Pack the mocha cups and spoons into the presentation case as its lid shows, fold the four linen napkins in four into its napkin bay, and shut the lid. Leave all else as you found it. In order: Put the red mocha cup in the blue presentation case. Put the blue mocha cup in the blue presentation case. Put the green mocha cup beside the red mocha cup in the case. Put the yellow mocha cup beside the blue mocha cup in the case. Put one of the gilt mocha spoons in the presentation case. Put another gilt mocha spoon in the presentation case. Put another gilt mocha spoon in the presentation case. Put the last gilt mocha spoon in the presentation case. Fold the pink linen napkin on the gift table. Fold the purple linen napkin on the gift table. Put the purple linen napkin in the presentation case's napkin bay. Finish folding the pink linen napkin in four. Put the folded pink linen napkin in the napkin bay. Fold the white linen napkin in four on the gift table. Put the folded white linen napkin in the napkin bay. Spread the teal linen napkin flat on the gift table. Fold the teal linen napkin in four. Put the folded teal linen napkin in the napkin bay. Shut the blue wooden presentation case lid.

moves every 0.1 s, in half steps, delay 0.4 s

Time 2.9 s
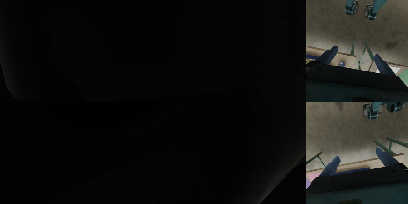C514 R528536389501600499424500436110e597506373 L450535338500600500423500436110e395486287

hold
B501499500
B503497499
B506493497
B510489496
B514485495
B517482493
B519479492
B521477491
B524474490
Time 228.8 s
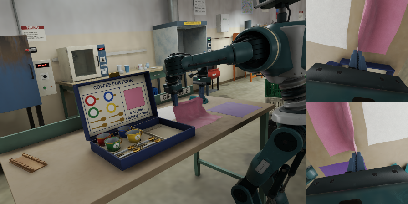C514 R571585601490599493440500580002e647510624 L528585568510599507560500420002e523519490

R501502498 L501502498
R504502495 L504502495
R506504492 L507504490
R511506486500498500500 L515508483500498500500
R514510481 L518510479
R517512477500498500500 L521510475500498500500
R517512477498498499500 L521512475500498500500
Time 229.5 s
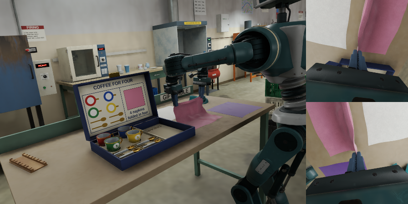C514 R571585601490599493440500580002e647511624 L528585568509599507560500420002e523519489

R518514479e503498502 L521514475
R518516479500498500500 L521516475498498499500
R519516477 L521518475
R518518476 L518518476
R518520476 L518518476
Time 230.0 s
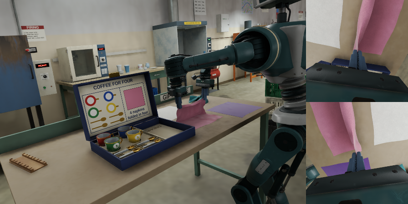C514 R575588595491599492439500579002e648511625 L533588562509599508562500421002e523520484

R518518476 L518518476
R519518477 L519520477
R518518479 L518520479
R517520477 L515520479
R515520479 L514520481e500496490
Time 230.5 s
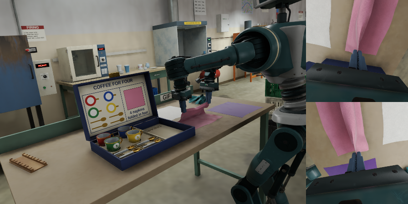C514 R580593589491599492438500578002e649512625 L538593555509599507562500422002e523522479

R514522481 L516520482e500498490
R513522482 L513520482
R513522482 L514522481
R515520483 L513522482
R513520485 L513520485
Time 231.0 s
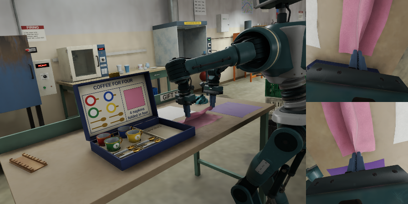C514 R585598583491599492438500578002e649514625 L543598550510599507562500422002e523523475

R511520486 L511520486
R510520487 L508520489
R507520490 L507520490
R506520492 L507520490
R505516494 L506518492
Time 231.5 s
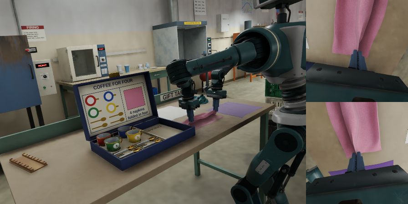C514 R588603579491599492438500578002e648517625 L547603545510599507562500422002e524524472

R504512495 L504512495
R502508497 L501506498
hold
hold
hold
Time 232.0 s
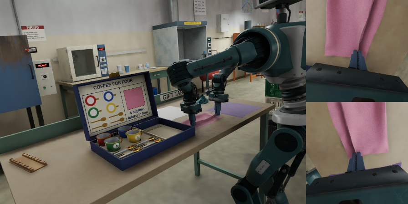C514 R590608577491599492438500578002e648520624 L548608543510599507562500422002e525526471

R500498500500500500513 L500500500500500500513
hold
hold
hold
R500500500500500500512 L500500500500500500512
hold
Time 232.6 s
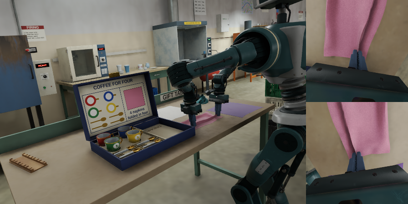C514 R590609576491599492438500578004e648521624 L548609543510599507562500422007e525526471

hold
hold
R500500500500500500512 L500500500500500500512
hold
hold
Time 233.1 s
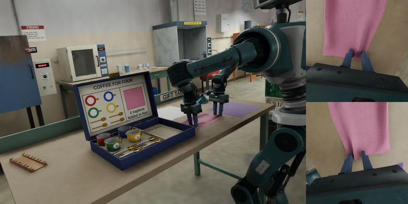C514 R590608576491599492438500578027e648521624 L548609543510599507562500422027e525526471

hold
R500500500500500500511 L500500500500500500511
hold
hold
hold
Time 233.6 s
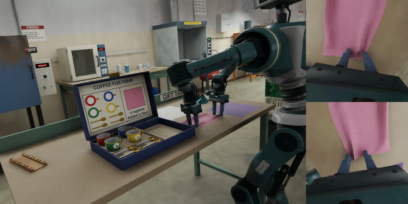C514 R590608576491599492438500578039e648521624 L548609543510599507562500422039e525526471

R500500500500500500510 L500500500500500500510
hold
hold
hold
hold
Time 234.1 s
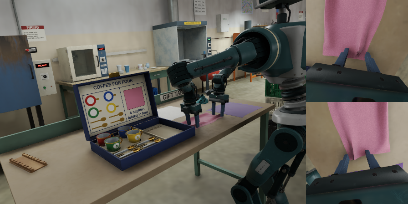C514 R590608576491599492438500578050e648521624 L548609543510599507562500422050e525526471

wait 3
R500496500 L500496500
R500490500 L500490500
R500482500e497482500 L500480500
R500474500 L501474498
R500470500 L500472500
R500472500 L500472500
R500478500 L500478500
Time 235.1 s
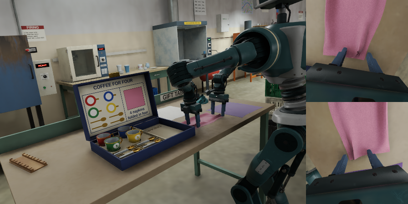C514 R590607576491599492438500578060e648520624 L548608543510599507562500422060e525526471

R500486500 L500486500
L500494500
hold
hold
R508496506500500500490 L499498502500506503492
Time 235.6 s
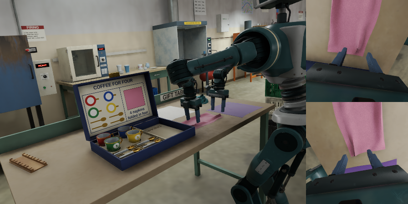C514 R590601576491599492438500578060e648516625 L548601543510599507562500422060e524523469

R515492513 L499496502500512503500
R527484525501500498500 L496494502498520503492
R537478535 L493492502498528503492
R545474540 L493490502498534506492
R546474542 L492490504498536506492
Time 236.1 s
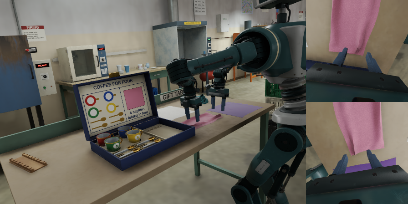C514 R591599577491599492438500578053e649515625 L548600543509599507560500420052e524523469

R546474542501498498500 L492490504498538506500
R545474543 L492490504498538506500
R545474543e562472514 L492488504498536506500
R548474543501500498500 L492488504498536506500
R546474542 L492492504498536506500
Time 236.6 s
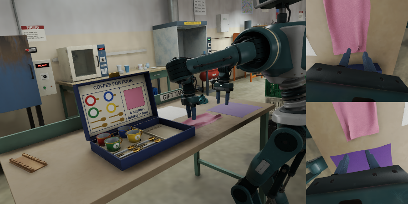C514 R602593587491599493438500578050e661510631 L546598544506600503535501406036e524522471

R546476542 L492496504498536506500
R548480543 L492500504499536504500e498492509
R549484541 L495504504499536502500e498494506
R550486540 L495508504500538500500
R552488541 L495512504501538498500
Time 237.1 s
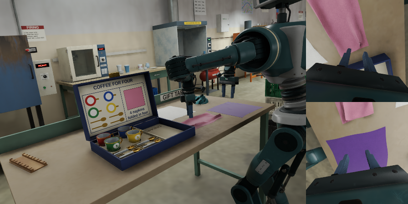C514 R614586598492599494437500578050e678504634 L544595545501600501502501400036e523521474

R551488542 L495514504501536498500
R549490541 L496514505500536500500
R550490540 L496514505502536501500
R552490541 L495514504503538500500
R552488541e561500478 L495514504501538498500
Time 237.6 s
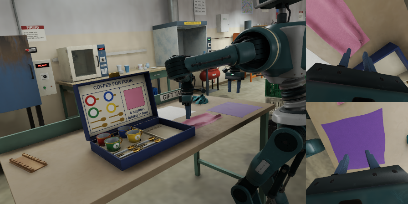C514 R627582609492599493437500578050e698503634 L543597546501600501468501405036e523520476

R549488541 L494512505500536500500
R548490540 L495512506500534500500
R545492536 L496512505501532498500
R534492528 L498508503501526498500
R521494518 L497506500502516501500
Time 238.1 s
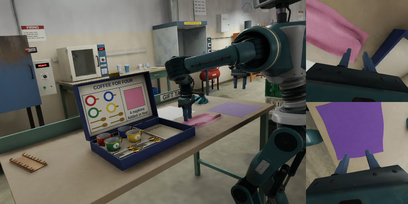C514 R640579620492599493437500578050e716504629 L541601547502600501438502422036e523521477

R510498510 L498504499502508501500
R503500502 L500502500500502500500
L500500500
hold
L500500500500500500503
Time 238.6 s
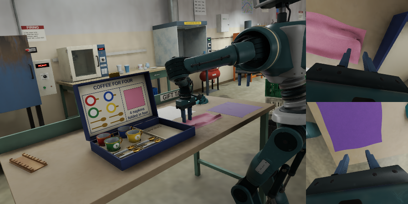C514 R649577627492599494437500578050e726506624 L541603548502600502422503438036e523522478

L500502500
L500506500
L500512500
L500518500500498500500
L502520501
L502520501500498500500
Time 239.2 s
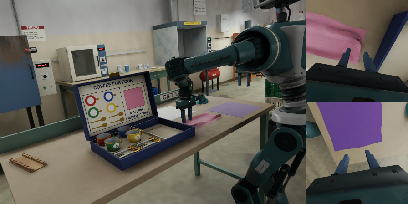C514 R649577627492599494437500578050e727506623 L541603548502600502422503438039e523522478

L499520502
L499520502500498500500
L500514500
L500508500
hold
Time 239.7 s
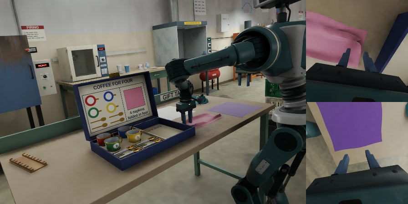C514 R649577627492599494437500578050e727506623 L541607548502600502422503437039e523524479

L500506500
hold
hold
L500506500500500500495
hold
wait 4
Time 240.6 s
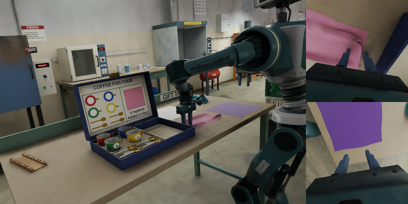C514 R649577627492599494437500578050e727506623 L541610548502600502423503436039e524525480

hold
L498506499500500500497
hold
L500506497
L500506497499500502496
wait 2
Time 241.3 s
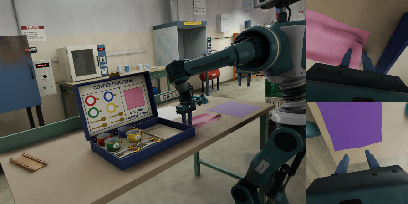C514 R649577627492599494437500578050e727506623 L541610548503600502423504436032e524525480

hold
L500506497500500500494
hold
hold
L498506496497500500500
L498506496497500500495
